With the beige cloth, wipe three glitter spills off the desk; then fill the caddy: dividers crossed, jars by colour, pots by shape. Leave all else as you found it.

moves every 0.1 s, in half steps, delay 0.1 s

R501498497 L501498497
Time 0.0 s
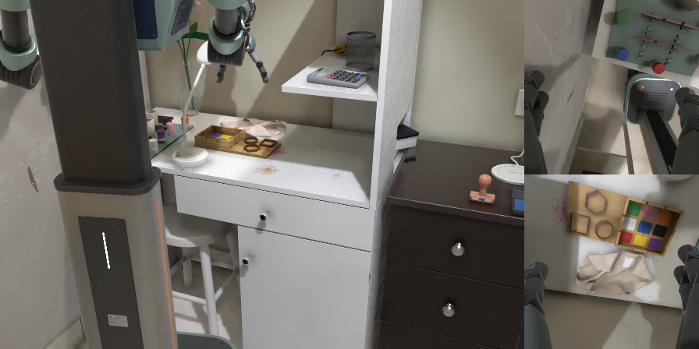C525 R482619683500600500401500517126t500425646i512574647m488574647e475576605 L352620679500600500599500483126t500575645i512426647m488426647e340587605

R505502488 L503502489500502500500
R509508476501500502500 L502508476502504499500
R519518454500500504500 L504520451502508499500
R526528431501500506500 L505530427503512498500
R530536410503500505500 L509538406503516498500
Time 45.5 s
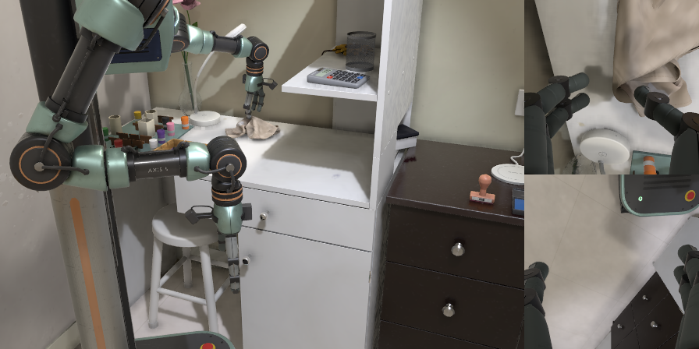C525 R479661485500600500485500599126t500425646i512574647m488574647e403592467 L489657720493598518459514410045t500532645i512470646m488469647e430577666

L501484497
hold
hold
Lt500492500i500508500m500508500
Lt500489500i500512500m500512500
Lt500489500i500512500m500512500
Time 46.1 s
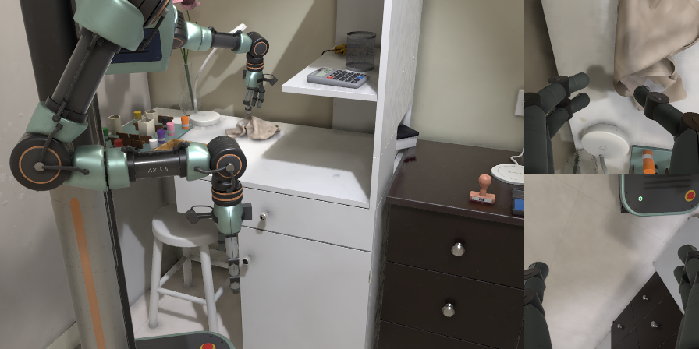C525 R479661485500600500485500599126t500425646i512574647m488574647e403592467 L489656720493598518459513410038t500528645i512473647m488473647e429576667

Lt500489500i500512500m500512500
Lt500497499i500503499m500503499
Lt500487495i500510496m500510496
Lt500498500i500501500m500501500
Lt500490497i500508498m500508498
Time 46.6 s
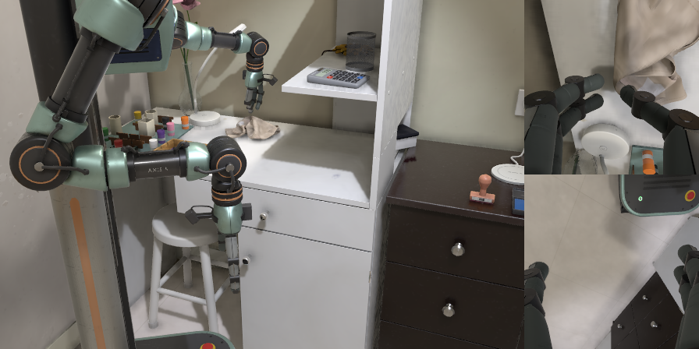C525 R479661485500600500485500599126t500425646i512574647m488574647e403592467 L489656720493598518459513410008t500513643i512487645m488487645e429576667

Lt500503503i500499502m500499502
Lt500497499i500503499m500503499
Lt500487494i500510496m500510496
Lt500498500i500501500m500501500
Lt500495499i500504499m500504499
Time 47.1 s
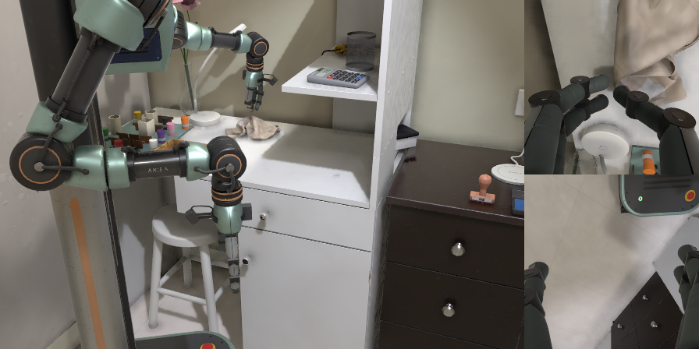C525 R479661485500600500485500599126t500425646i512574647m488574647e403592467 L489656720493598518459513410000t500504641i512494643m488494643e429576667

Lt500510504i500493503m500493503
Lt500508503
hold
hold
L487498489t500501501
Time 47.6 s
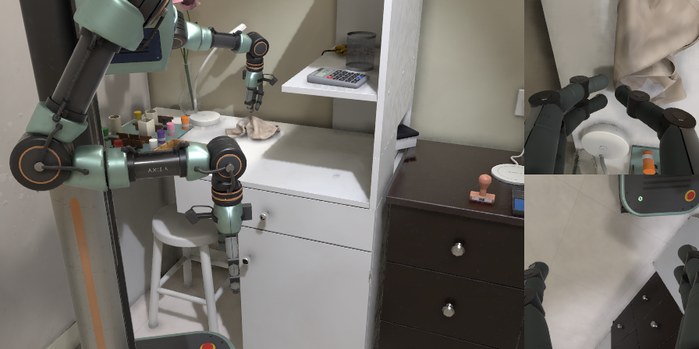C525 R479661485500600500485500599126t500425646i512574647m488574647e403592467 L489656720493598518459513410008t500513645i512488646m488488646e429576667

L472502480
L449506465501498497500
L432510452500498496500
L422510447497498495500
L426510446
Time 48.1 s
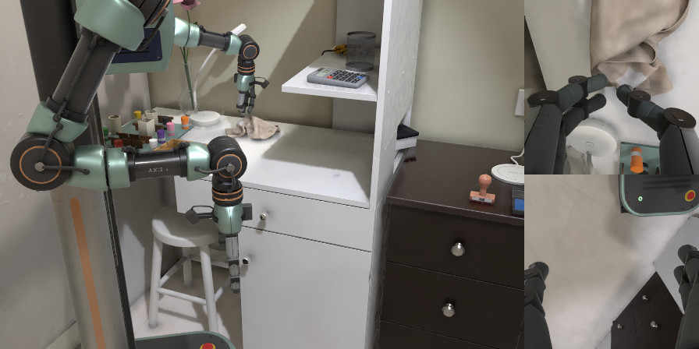C525 R479661485500600500485500599126t500425646i512574647m488574647e403592467 L478658712495598518460514409009t500514646i512487646m488487646e413567672

L444508457496498498500
L463506469
L485502486
L494500494
hold
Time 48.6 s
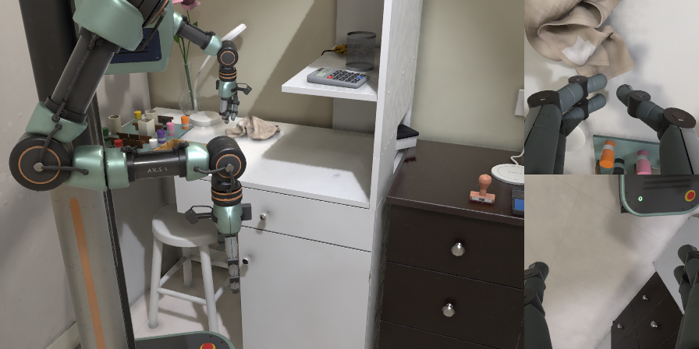C525 R479661485500600500485500599126t500425646i512574647m488574647e403592467 L468660704496599516462513409009t500514646i512487646m488487646e407557675

hold
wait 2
L500498500
R499494498
R499488498e500488500 Le497508490
R499480498e500478500 L499498498e494514482
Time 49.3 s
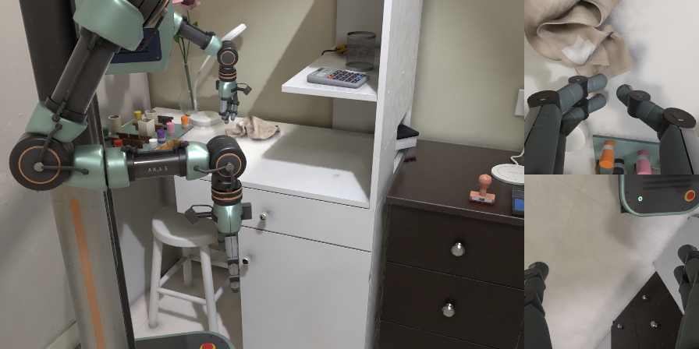C525 R479659485500600500485500599126t500425646i512574647m488574647e402592467 L468659705496599516462513409009t500514646i512487646m488487646e407557675

R501476497e501472502 Le496516477
R501472497e501470502 Le499516475
R501466497e500466500 Le503514473
R499462498e500462500 Le504510472
R499458498e500458500 Le508506470
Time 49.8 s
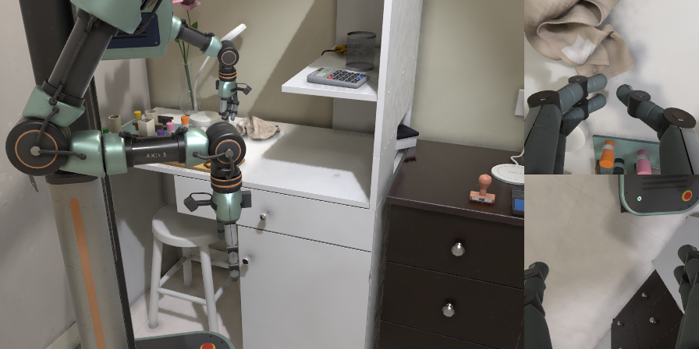C525 R479652485500600500485500599126t500425646i512574647m488574647e403583467 L467660705496599516462513409009t500514646i512487646m488487646e408560669

R499456498e500456500 Le512504470
R499454498e500456500 Le515500470
R499456498e500458500 Le516496472
R499456498e500458500 Le517494474
R499456498e500458500 Le520490474
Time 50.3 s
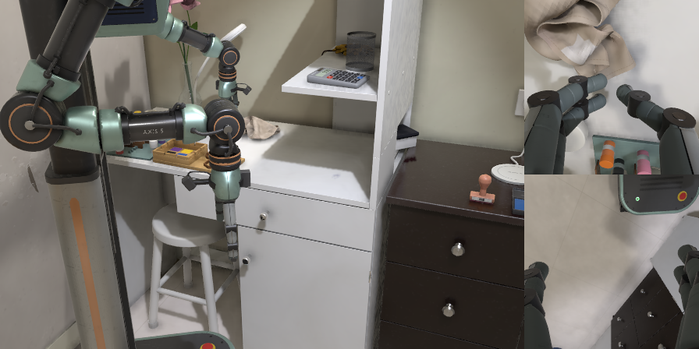C525 R479640485500600500485500599126t500425646i512574647m488574647e402572467 L467660705496599516462513409009t500514646i512487646m488487646e411560661

R501460497e501458502 Le522488475
R501466497e501462502 Le522488478
R502468499e501466502 Le519486482
R499474498e500474500 Le515490486
R499478498e500480500 Le513490490
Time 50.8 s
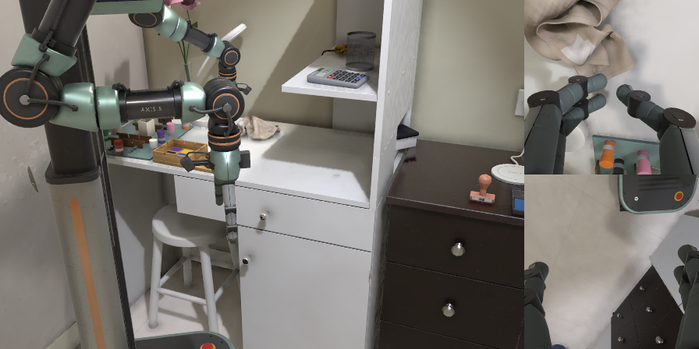C525 R479631485500600500485500599126t500425646i512574647m488574647e403563467 L468660704496599516462513409009t500514646i512487646m488487646e417557656

R499484498e500486500 L499496498
hold
hold
R499498498
B496502499
B484508499
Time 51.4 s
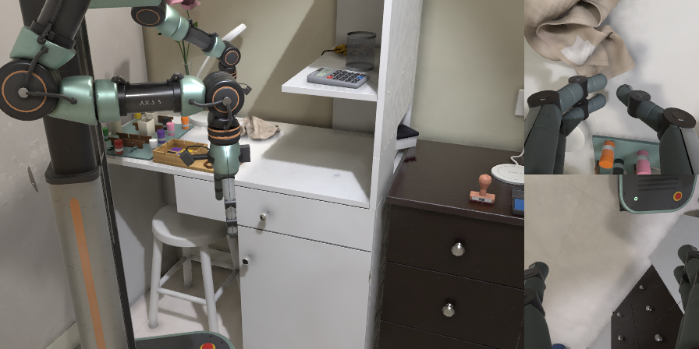C525 R479630485500600500485500599126t500425646i512574647m488574647e402561467 L468660704496599516462513409009t500514646i512487646m488487646e418556656

B469516500
B457523500
B452526500
B452525500
B461520500
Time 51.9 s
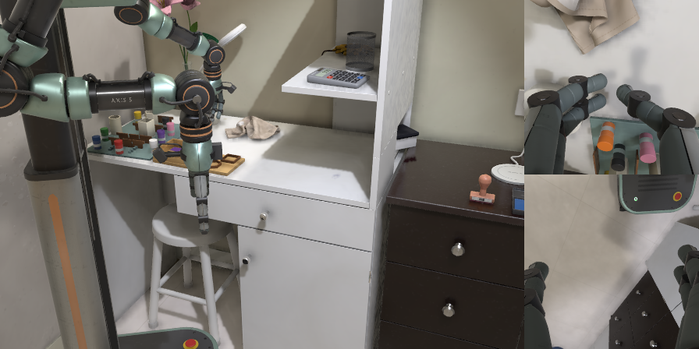C525 R459630492500600500486500599126t500425646i512574647m488574647e380561475 L448659711496599516461513409009t500514646i512487646m488487646e396556663

B473514500
hold
hold
hold
hold
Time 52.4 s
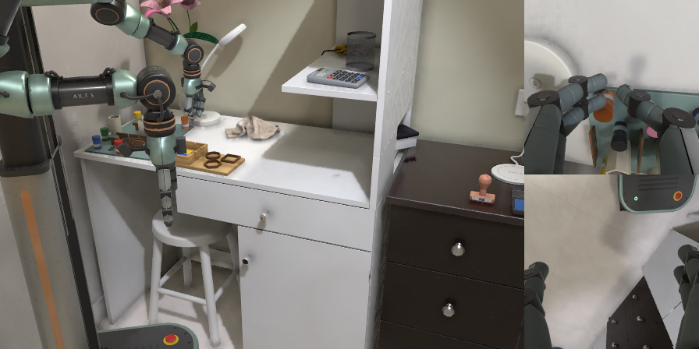C525 R450630495500600500486500599126t500425646i512574647m488574647e374561477 L439659714496599516461513409009t500514646i512487646m488487646e390556666

hold
hold
hold
hold
hold
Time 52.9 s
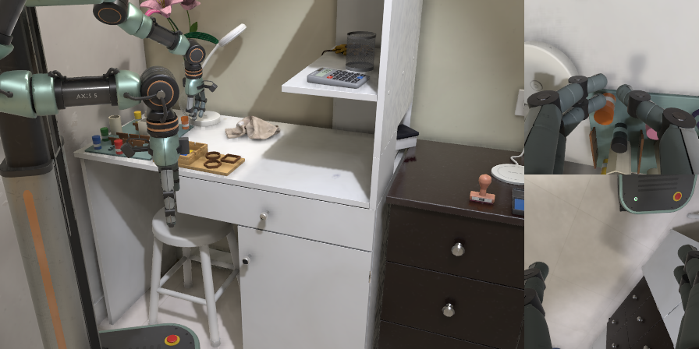C525 R449630496500600500486500599126t500425646i512574647m488574647e373561477 L438660715496599516462513409009t500514646i512487646m488487646e389556666

hold
L498498497
L486496488
L470492476499500498500
L446488460498498497500
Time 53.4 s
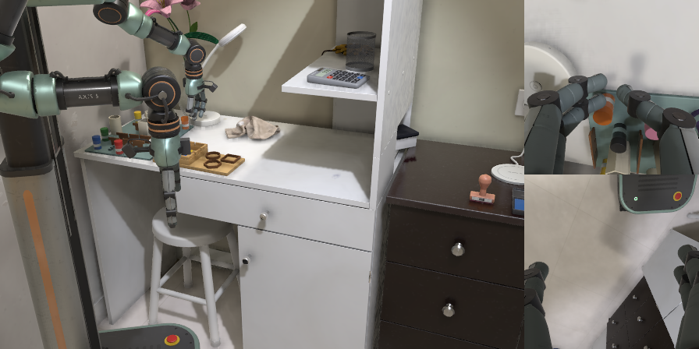C525 R450630496500600500486500599126t500425646i512574647m488574647e374561477 L436659712496599516462513409009t500514646i512487646m488487646e385555666

L428484445
L416484433498498497500
L412484427497498495500
L407490425497498495500
L406494428497498495500
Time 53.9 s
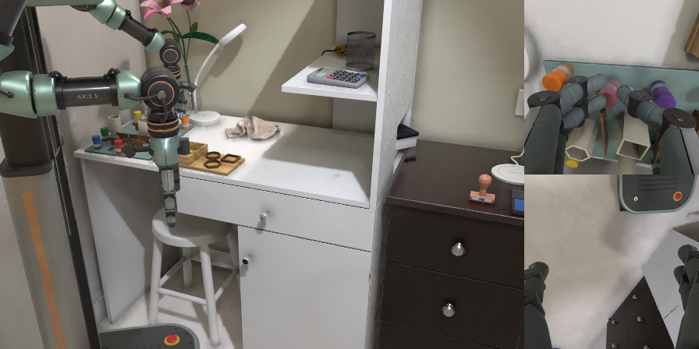C525 R450630495500600500486500599126t500425646i512574647m488574647e374561477 L416656696500599514464513408009t500514646i512487646m488487646e363542669

L404502432495498496500
L403510434495498496500
L411516444497498495500
L424518454498498497500
L449522470
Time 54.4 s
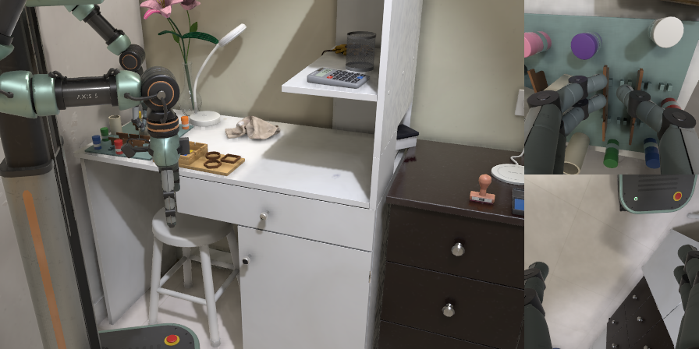C525 R450630495500600500486500599126t500425646i512574647m488574647e374561477 L394658682503599512466512407009t500514646i512487646m488487646e349534664

L477524485
L493516497
L499506498
L502500499499500498500
hold
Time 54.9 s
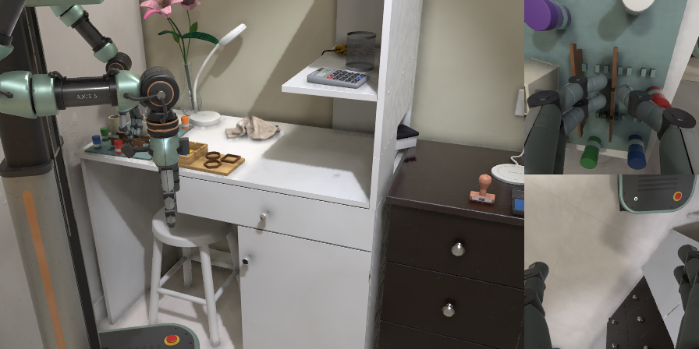C525 R450630495500600500486500599126t500425646i512574647m488574647e374561477 L389662679504599511466512407009t500514646i512487646m488487646e348536660

L500498500
L500500500
L500506500501498502500
L502514499
L502520499
